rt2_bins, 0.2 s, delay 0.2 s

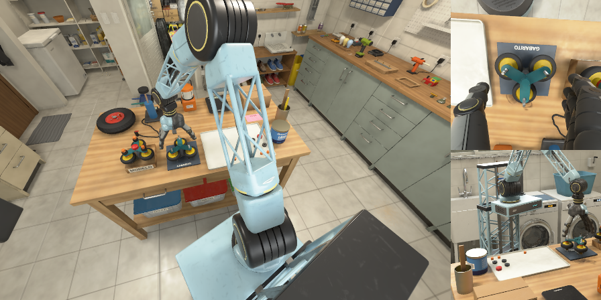R 700 1 1023, 0 0 -100, 34 94 0, 152, tips 0 -88 178, 30 92 178, 0 89 179, -30 92 177. Camera 4 160 1711, 54 -37 -76, -56 -83 0

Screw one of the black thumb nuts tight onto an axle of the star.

0 123 117 134 128 128 133 8 128 133 128 128 123 128 128 122 128 128 123 128
